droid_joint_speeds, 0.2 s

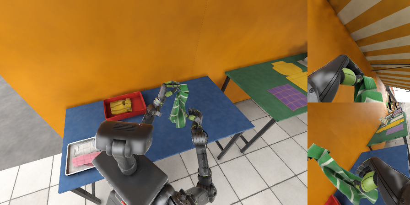R joints 39 16 -29 121 27 -68 94, 521 16 1165, 26 91 -32, 96 -28 -1, 17, tips 15 31 124, 21 63 125, 4 63 125, -12 64 121, -28 65 109. L joints 26 -1 -5 120 31 -11 9, 532 117 1324, 81 -54 22, -4 -43 -90, 0, tips 13 -39 125, 21 -46 124, 4 -49 126, -13 -47 122, -27 -49 109. Torso joints 471. Base. Camera -55 -211 1909, 50 45 -74, 66 -75 -2

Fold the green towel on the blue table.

[0.02, -0.13, -0.17, -0.05, -0.31, -0.02, 0.13, 0.82, 0.000, 0.000, 0.000, 0.000, 0.000, 0.000, 0.000, 0.000, 0.000, 0.000, 0.000, 0.000, 0.000, 0.000, 0.000, 0.01, 0.00, 0.00, 0.00, 0.00, -0.01, 0.00, 1.00, 0.000, 0.000, 0.000, 0.000, 0.000, 0.000, 0.000, 0.000, 0.000, 0.000, 0.000, 0.000, 0.000, 0.000, 0.000, -0.002, 0.000, 0.000, 0.00]
